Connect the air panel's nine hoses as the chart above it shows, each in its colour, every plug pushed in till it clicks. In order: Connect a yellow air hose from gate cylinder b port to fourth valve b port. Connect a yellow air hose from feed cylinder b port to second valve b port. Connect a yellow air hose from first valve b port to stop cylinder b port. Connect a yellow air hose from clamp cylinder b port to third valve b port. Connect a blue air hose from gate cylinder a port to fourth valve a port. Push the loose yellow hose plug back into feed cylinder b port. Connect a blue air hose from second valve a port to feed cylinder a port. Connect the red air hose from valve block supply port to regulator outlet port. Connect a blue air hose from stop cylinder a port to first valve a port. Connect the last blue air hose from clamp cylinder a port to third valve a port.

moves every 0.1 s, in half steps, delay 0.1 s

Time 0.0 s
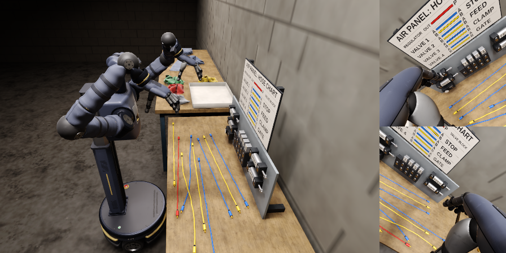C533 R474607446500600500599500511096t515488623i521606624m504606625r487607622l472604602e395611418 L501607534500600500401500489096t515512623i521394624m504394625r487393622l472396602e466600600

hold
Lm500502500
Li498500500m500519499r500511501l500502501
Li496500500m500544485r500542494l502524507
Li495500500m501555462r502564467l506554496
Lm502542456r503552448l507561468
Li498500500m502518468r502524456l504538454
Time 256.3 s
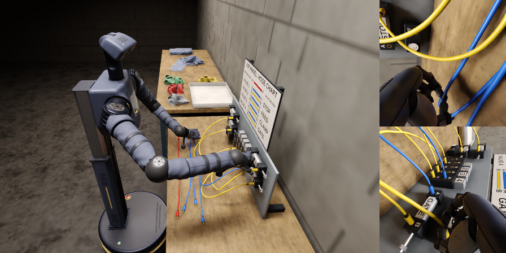C533 R577687443569572497493511599000t518536606i519555609m507544563r491541557l478541551e475640395 L511740580494573568400500491003t517466607i518442609m506455563r490457556l478458550e440690607

R515500498t503521487i504480485m500501500r499501500l500501500e503492501
R503498498500500500500t501510494i501492493m500500505r500499502l500500503
R491490501t500498499i499506498m500500508r500499505l501498507
R481476500t500493501i499510499m500501508r500499509
R466456502t500491502i499511500m500500507
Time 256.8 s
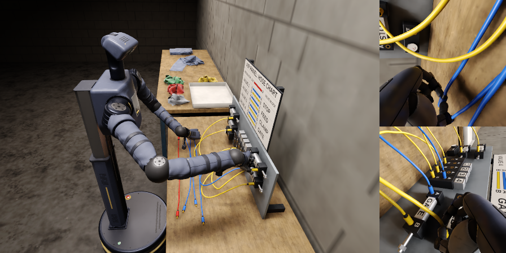C533 R576685443569572497493511599002t518534606i518559607m507544570r490540562l479540557e474638393 L512741580494573568400500491003t517466607i518442609m506455563r490457556l478458550e440690607

R452440499t500494501i499506501m500499504r500501504l500499503
R437452497500504500500r500500502
R421484490501512502500 L502500499
R422512485503522501500 L500500500
R432524481503530501500
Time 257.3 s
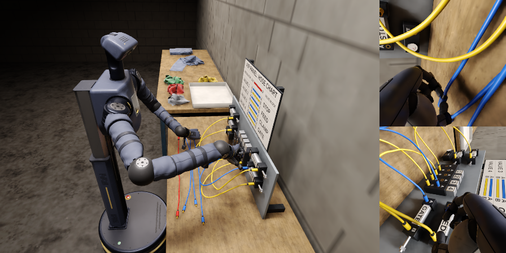C533 R559677441569572491502510599011t518528607i517565608m507543574r490540566l479539560e459632382 L512741580494573568400500491003t517466607i518442609m506455563r490457556l478458550e440690607

R442530482503534501500
R450532484504536500500
R457536484504536500500
R462538484504536500500 Lt500488494
R465540482502536499500
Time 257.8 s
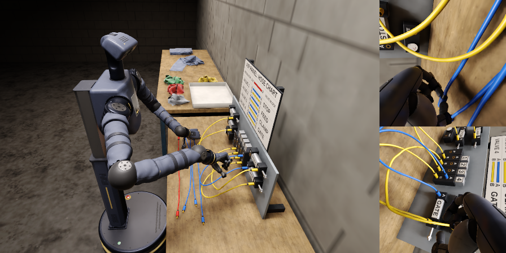C533 R545687435563573472534507594011t518528607i517565608m507543574r490540566l479539560e448631377 L512741580494573568400500491003t517466607i518442609m506455563r490457556l478458550e440690607

R467540481502536499500
R468540482504536500500
R471540483504536500500
R473540484502538499500
R473542484502538499500
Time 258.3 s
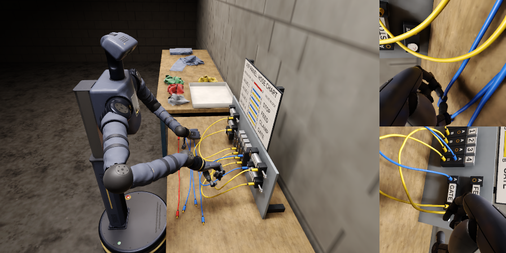C533 R536698430551573454563505577011t518528607i517565608m507543574r490540566l479539560e445634377 L512741580494573568400500491003t516466607i518442609m506455563r490457556l478458550e440690607

R473544484503536498500e508518505
R475546483503536498500e515520509
R476544484502536499500
R476548484503536501500
R478548483503536501500
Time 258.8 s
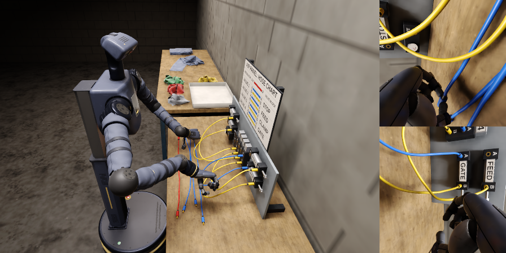C533 R529710425534574442585502552011t518528607i517565608m507543574r490540566l479539560e448641379 L512741580494573568400500491003t516466607i518442609m506455563r490457556l478458550e440690607

R479550482502536499500
R480552484502536499500
R480552487503536501500
R483554487503536501500
R484558486502536499500
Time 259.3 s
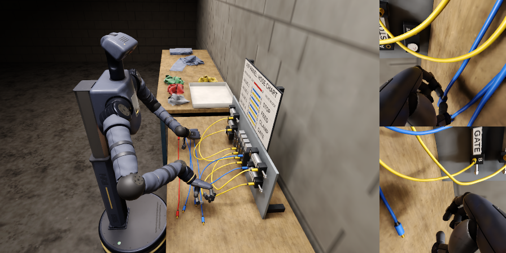C533 R523724420513576436598500521011t518528607i517565608m507543574r490540566l479539560e452651384 L512741580494573568400500491003t516466607i518442609m506455563r490457556l478458550e440690607

R486558490502530499500
R491552494503520501500
R495536496500510500500
R497516499500504500500
hold
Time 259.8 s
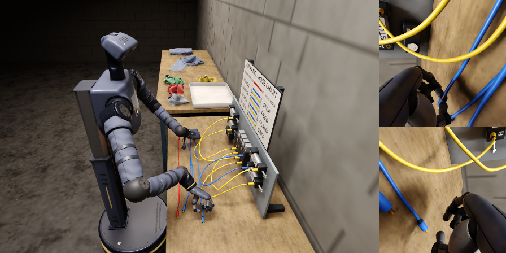C533 R520735418503577436600500504011t518528607i517565608m507543574r490540566l479539560e454659389 L512741580494573568400500491003t516466607i518442609m506455563r490457556l478458550e440690607

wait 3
R502500499
hold
hold
R500504500 Lt502488494
R501524494497500499500
R500546488493500500500
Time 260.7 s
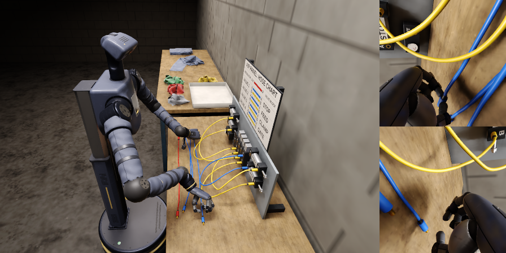C533 R520736418503577436600500504011t518528607i517565608m507543574r490540566l479539560e454660389 L512741580494573568400500491003t516466607i518442609m506455563r490457556l478458550e440690607

R498550489493500500500e509522518
R499544494494500499500
R501532497497500499500
R499524498 L500500500
R500512500
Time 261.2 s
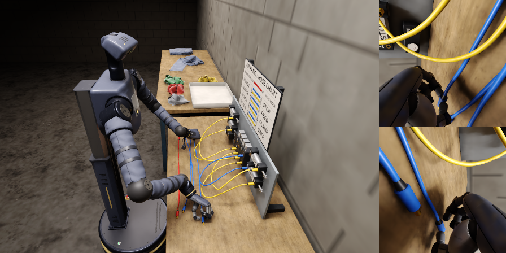C533 R520747416503573432600500504011t518528607i517565608m507543574r490540566l479539560e456665393 L512741580494573568400500491003t517466607i518442609m506455563r490457556l478458550e440690607

hold
hold
Rt501504500i501496500
Rt501505500i501495500
hold
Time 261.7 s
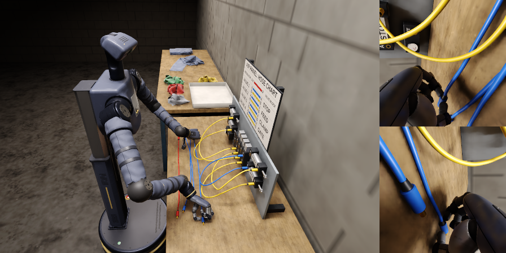C533 R521748416503573432600500504007t517531606i518563608m507543574r490540566l479539560e456665393 L512741580494573568400500491003t517466607i518442609m506455563r490457556l478458550e440690607

Rt500503500i500495500
Ri500495500
hold
Rt501501499i501497499r500500499
Rt501510494i502489493m500500498r500500497l500501498
Rt503518489i504482488m500500497l501500497
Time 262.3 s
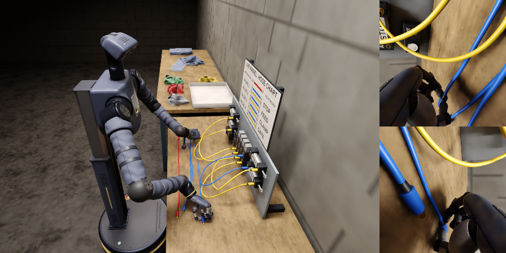C533 R521748416503573432600499504002t517534605i518559607m507543574r490540565l478539559e456665394 L512741580494573568400500491003t517466607i518442609m506455563r490457556l478458550e440690607

Rt503520488i505480487m500500497r500500497l501500497
Rt503521487i505479486m500500497r500500497l501501497
Rm500500497r500500497l501500498
R497500499t503521487m500500497r500500497l500500498
R497492499m500500497r500500497l500500498
